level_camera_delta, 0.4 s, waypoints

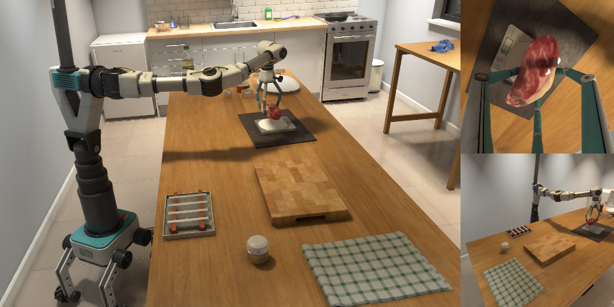R 152 672 1704, 0 100 0, -97 0 -23, 69, tips 0 -44 201, 35 21 201, -33 20 202. Base. Camera 783, -2 47 88, 100 4 0

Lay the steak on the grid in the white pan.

R402476471500490500485t500508499i490493499m509494499 B500500500
